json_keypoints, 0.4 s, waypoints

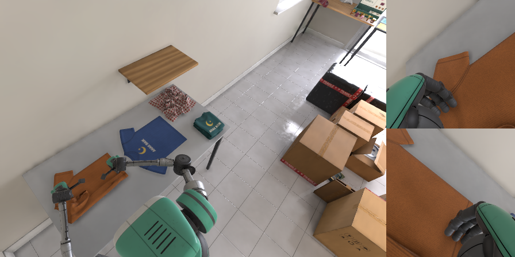R 623 -99 28, -3 0 -100, 100 2 -3, 33, tips 15 23 124, 21 71 126, 4 71 125, -12 71 121, -27 74 109. L 675 158 32, -1 0 -100, -100 -1 1, 32, tips 15 -23 124, 21 -71 125, 4 -71 125, -12 -71 122, -28 -73 109. Base. Camera 10 48 1225, 33 -50 -80, -73 -67 11
{"right": {"points": [626.0, -98.6, 147.8, 596.5, -99.3, 28.5, 649.2, -98.4, 27.1], "thumb": [14.9, 23.0, 124.5], "index": [20.9, 70.7, 125.6], "middle": [3.8, 70.8, 125.4], "ring": [-12.4, 71.2, 121.4], "little": [-27.2, 73.6, 109.4]}, "left": {"points": [676.9, 158.7, 152.1, 649.2, 158.2, 32.4, 701.6, 158.8, 31.8], "thumb": [14.7, -23.3, 124.2], "index": [21.3, -70.7, 125.4], "middle": [4.2, -70.6, 125.3], "ring": [-12.3, -71.2, 121.7], "little": [-28.0, -73.3, 109.4]}, "base": [0.0, 0.0, 0.000]}

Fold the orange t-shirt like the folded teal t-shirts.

{"right": {"points": [660.0, -99.3, 183.3, 630.4, -99.2, 63.5, 688.2, -98.3, 63.2], "thumb": [14.9, 20.4, 124.5], "index": [21.0, 73.7, 125.6], "middle": [3.8, 73.8, 125.4], "ring": [-12.5, 74.2, 121.5], "little": [-27.4, 75.6, 109.4]}, "left": {"points": [702.8, 157.2, 187.3, 674.6, 156.7, 67.0, 733.0, 157.3, 67.5], "thumb": [14.7, -20.5, 124.2], "index": [21.3, -72.8, 125.4], "middle": [4.2, -72.7, 125.3], "ring": [-12.3, -73.3, 121.7], "little": [-28.0, -75.4, 109.4]}}
